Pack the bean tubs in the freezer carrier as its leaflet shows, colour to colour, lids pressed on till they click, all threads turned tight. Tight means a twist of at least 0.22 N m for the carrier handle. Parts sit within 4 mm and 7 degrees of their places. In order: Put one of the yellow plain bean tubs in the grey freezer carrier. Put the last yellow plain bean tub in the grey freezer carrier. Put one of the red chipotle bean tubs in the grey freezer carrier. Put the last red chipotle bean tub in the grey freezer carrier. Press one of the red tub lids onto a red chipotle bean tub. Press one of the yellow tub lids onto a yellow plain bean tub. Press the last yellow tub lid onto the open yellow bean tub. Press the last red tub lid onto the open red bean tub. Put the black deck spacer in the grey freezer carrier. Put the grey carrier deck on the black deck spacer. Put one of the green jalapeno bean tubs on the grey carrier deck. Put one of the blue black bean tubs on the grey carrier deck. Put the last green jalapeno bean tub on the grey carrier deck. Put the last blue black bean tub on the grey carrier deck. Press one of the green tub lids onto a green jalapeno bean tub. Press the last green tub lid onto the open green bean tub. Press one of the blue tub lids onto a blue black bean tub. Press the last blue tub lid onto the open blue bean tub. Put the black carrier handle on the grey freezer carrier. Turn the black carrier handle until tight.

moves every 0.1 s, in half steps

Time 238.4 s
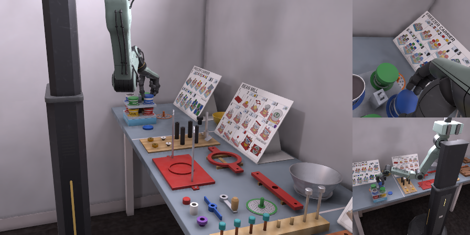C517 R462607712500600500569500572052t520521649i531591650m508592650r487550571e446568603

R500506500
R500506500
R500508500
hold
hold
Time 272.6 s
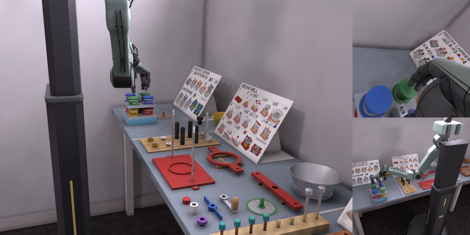C517 R451602719500600500555500584075t519509649i531602650m508603649r487548579e443565609

R598504460498514501500
R597504463497514499500
R599506468499514498500
R602510471499514498500
R604512477499516498500
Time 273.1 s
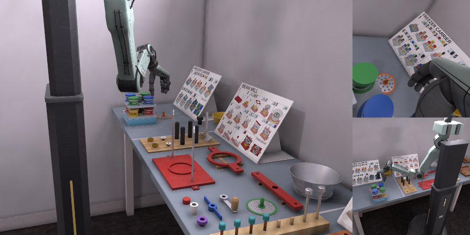C517 R479604710500600500566500576074t520509649i531602650m508603649r487548579e452568602

R604514481500516500500
R602516488500516500500
R604518492499516498500
R603520497501516497500
R603522501501514497500
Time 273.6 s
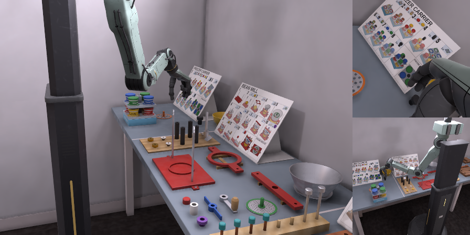C517 R508609708499600500576501565074t520509649i531602650m508603649r487548579e461566604

R602524506499514498500
R602526506499514498500
R598532505501514497500
R579546506501512497500
R557558505501510497500
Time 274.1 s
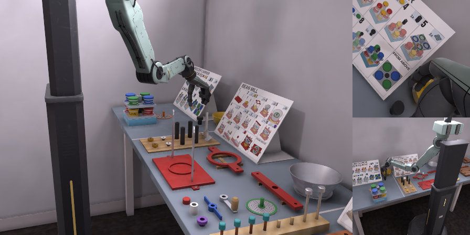C517 R533620709499600499583501555074t520510649i531602650m508603649r487548579e472560612

R532560501501508497500
R511550500502506499500
R501528502
hold
R498500501501500497500
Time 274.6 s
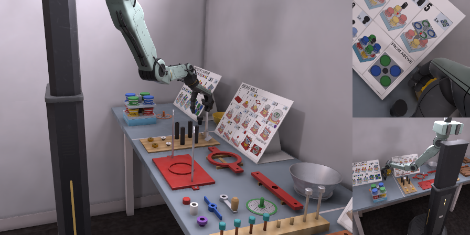C517 R536628710499600500585501552074t520510649i531602650m508603649r487548579e474558614

hold
hold
R500516500t500502500i500498500m500499500
R498534501t500505500i500494500m500495500
R498538501t500508500i500491500m500492500
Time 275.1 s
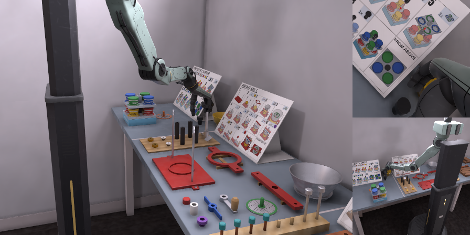C517 R536633710500600500585500552068t520513649i531598650m508600649r487548579e474557615

R498534501t500510500i500490500m500490500
R500530500t500511500i500489500m500489500
R500522500t500510500i500489500m500489500
Rt500509500i500489500m500489500
R501502497t500509500i500489500m500489500
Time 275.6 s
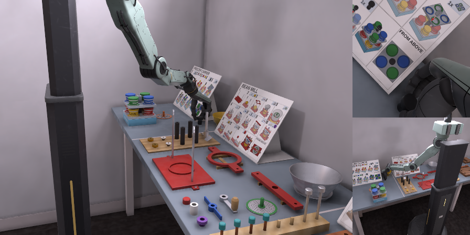C517 R536639710500600500585500552035t520528649i531581650m508583650r487548579e475556617

Rt500510500i500489500m500489500
Rt500503500i500498500m500496500
Rt500505498i499499499m500500499
R498500501t501511497i499497498m500498498r500500497
R498484501500498500500t501516496i499493498m500494497r500500496
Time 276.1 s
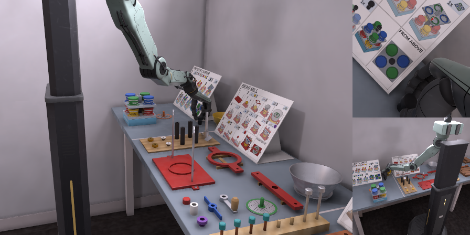C517 R536638710500600500585500552030t520530648i531578650m508580650r487548578e475556617

R500466500500492500500t501514497
R497452499500480500500t501515497i498491498m500492498r500500497
R494442500500470500500r500500497
R487442500500466500500r500500497
R484444502501464502500i499492498r500501497
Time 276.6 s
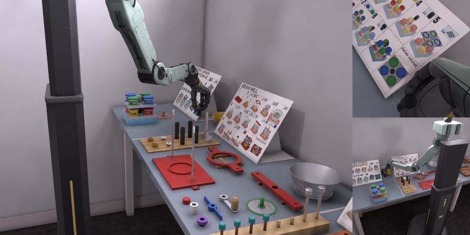C517 R534626710501600500573499568029t520530649i531577650m508579650r487548573e474560610

R475450503501464502500r500501497
R472454504500464500500
R467462503498464501500r500501497
R465464504499462503500
R462470505501462502500
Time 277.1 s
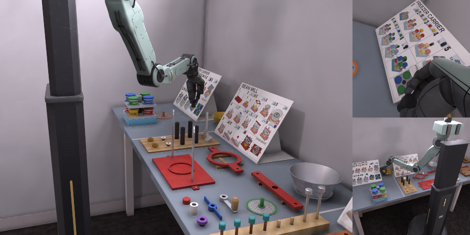C517 R525613711501600500542500591029t520530649i531577650m508579650r487550568e473562607

R459474504501464502500t502515496r500502499
R457478505499464503500
R457480505498464501500
R457482505500464500500
R457484505501464502500
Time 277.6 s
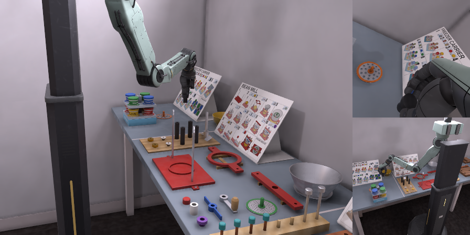C517 R513607712501600500508500600029t520531648i531577650m508579650r487552567e473562607

R457484505499464503500
R457482505499464503500
R457484505499464503500
R457486505501464502500
R457486505501464502500
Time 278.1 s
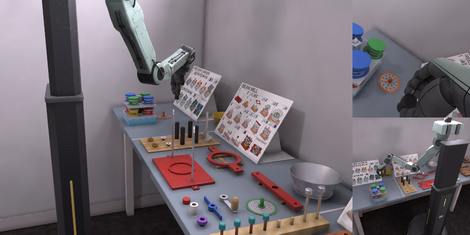C517 R501603713500600501473500596029t520531648i531577650m508579650r487552567e473561610

R457486505498464501500
R457486505498464501500
R455488506501464502500
R455490506501464502500
R455490504498464501500
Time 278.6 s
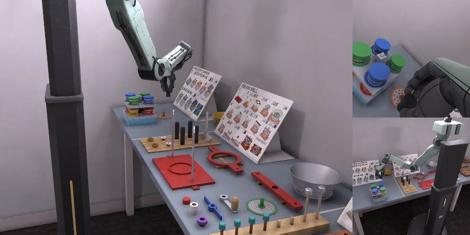C517 R488600715500600501442500581029t520531648i531577650m508579650r487552567e474557615

R455490504498464501500
R455490506500464500500
R453490506501464502500
R453490504499466503500
R453492504498464501500
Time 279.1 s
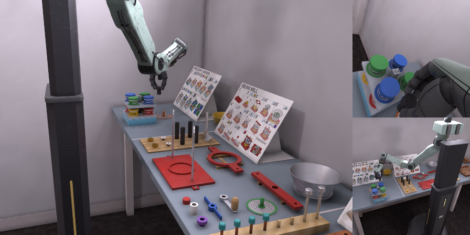C517 R475597716500600500418500557029t520531648i531577650m508579650r487552567e472552623

R451494505500464500500
R449494506500464500500
R449492506500464500500
R446492505498464501500m499492497
R444494505498464501500
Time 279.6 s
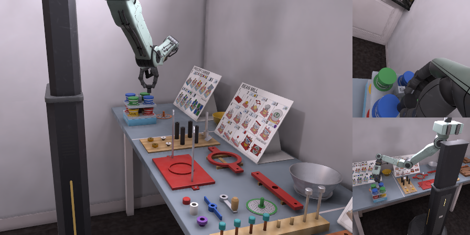C517 R461596717501600500403501525029t520531648i531577650m508579650r487552567e468545632

R443494506501464502500
R443494506501466502500
R453500504500472500500
R465504504500478500500
R481504500500488500500
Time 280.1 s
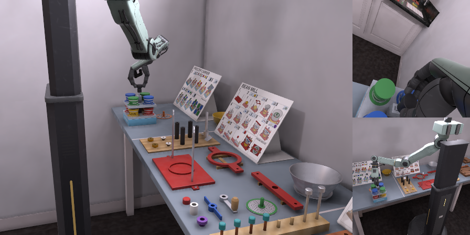C517 R448596719500600500400500498028t520531648i531577650m507579650r487552567e463538640

hold
hold
hold
R498500501
R498500501
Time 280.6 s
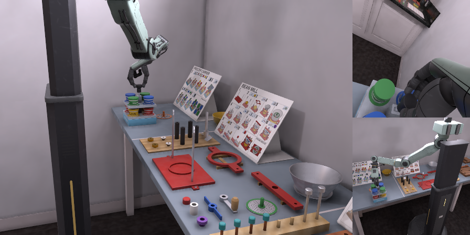C517 R448596719500600500400500498028t520531648i531577650m507579650r487552567e462538640

R499502498
R502508495
R502512495
R501512497
R500512500
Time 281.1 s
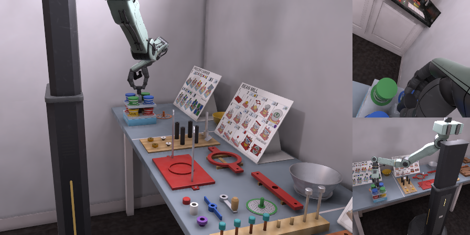C517 R448598718500600500400500498028t520531648i531577650m507579650r487552567e462538639

R501512502
R501510502
hold
hold
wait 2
R500502500500504500500t500515497
